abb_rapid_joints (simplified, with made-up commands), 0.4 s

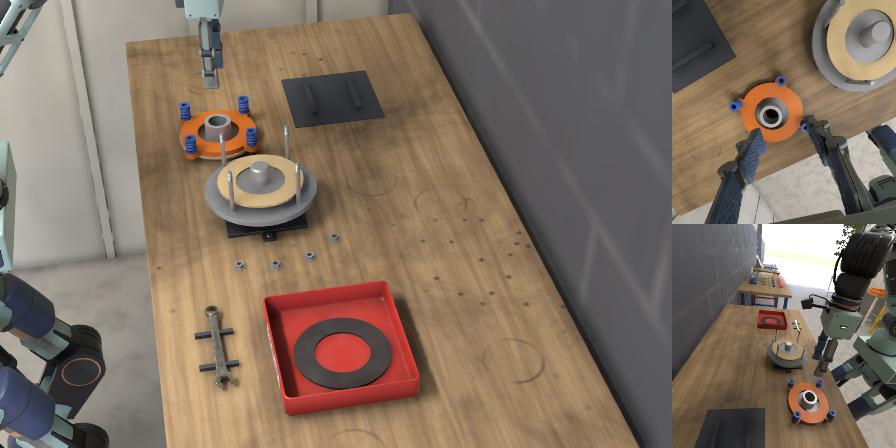R joints 21 31 63 95 -31 71 61, 475 198 181, 2 -1 -100, -22 -98 0, 60. Torso joints 329. Base. Camera 363 -1563 1231, 14 76 -63, 98 -19 -1
MoveAbsJ [21.2,31.5,63.1,95.3,-30.5,71.1,61.1], v10, fine, tool0;
g_MoveTo 59.8;
Set_torso [329.1];
Set_base [0.0,0.0,0.0];

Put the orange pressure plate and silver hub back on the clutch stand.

MoveAbsJ [14.9,40.1,60.7,95.9,-37.1,66.9,55.2], v200, fine, tool0;
Set_base [0.1,0.0,0.0];
